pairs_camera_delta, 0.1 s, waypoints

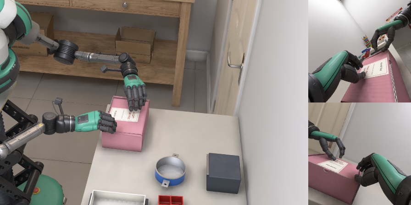R -166 88 1712, 65 39 66, 75 -47 -47, 17, tips 15 32 124, 21 64 125, 4 64 125, -13 64 122, -28 67 109. L -85 20 1801, 9 100 -2, -21 4 98, 14, tips 18 -32 125, 21 -61 125, 4 -61 125, -13 -62 122, -27 -64 109. Base. Camera 2095, 6 -79 -61

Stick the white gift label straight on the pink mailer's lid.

R: position x=+1 y=+5 z=+3 rotation rx=-0.1 ry=-0.2 rz=+0.4 grip=+19 thumb thumb_x=-2 thumb_y=-19 thumb_z=+2 index index_x=+0 index_y=+0 index_z=+0 middle middle_x=+0 middle_y=+0 middle_z=+0 ring ring_x=+0 ring_y=+0 ring_z=+0 | L: position x=+14 y=+25 z=-25 rotation rx=-0.2 ry=-0.9 rz=-0.8 grip=+6 thumb thumb_x=-7 thumb_y=+5 thumb_z=+1 index index_x=+0 index_y=+1 index_z=+0 middle middle_x=+0 middle_y=+0 middle_z=+0 ring ring_x=+0 ring_y=+0 ring_z=+0 little little_x=+0 little_y=+0 little_z=+0 | base forward=+0 left=+0 turn_left=+0.0
